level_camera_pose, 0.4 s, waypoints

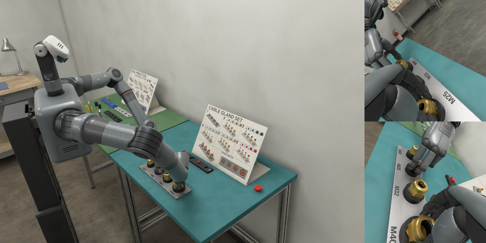R -103 911 1147, 0 100 -1, -12 1 99, 41, tips 16 17 124, 26 74 125, 6 75 124, -13 42 57. L -214 912 1290, 0 100 1, -41 -1 91, 24, tips 17 -26 123, 25 -65 124, 6 -67 124, -13 -42 57. Base. Camera 959, -4 45 89, 100 9 0
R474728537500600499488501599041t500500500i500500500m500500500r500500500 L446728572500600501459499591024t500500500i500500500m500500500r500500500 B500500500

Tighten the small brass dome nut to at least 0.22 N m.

R475728537500600499564501577024t505530492i499486497m500485496r500501499 L447729573500600500542500591008t503472490i499513496m500513495r500500501
